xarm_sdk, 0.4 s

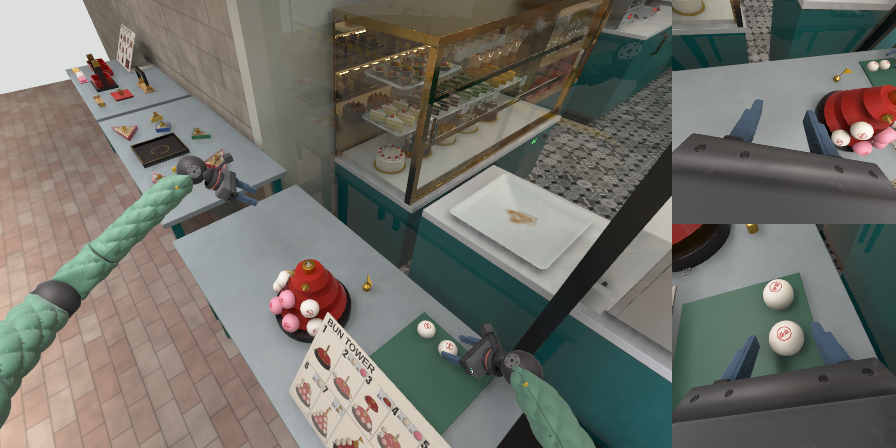R 883 -299 56, 27 70 -66, 93 -36 0, 72. L 914 460 287, 54 -54 -64, -71 -71 0, 56. Base. Camera 313 -254 998, 61 39 -69, 53 -85 -1
right.set_servo_cartesian([882.9, -298.9, 55.7, 179.8, -48.4, 68.9])
right.set_gripper_position(553)
left.set_servo_cartesian([913.5, 459.9, 287.3, 179.7, -50.3, -44.6])
left.set_gripper_position(432)
base.move(0.0, 0.0, 0.0)

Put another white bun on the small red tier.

right.set_servo_cartesian([887.1, -287.4, 29.0, 180.6, -48.3, 68.4])
left.set_servo_cartesian([913.5, 459.6, 287.4, 179.7, -50.3, -44.6])
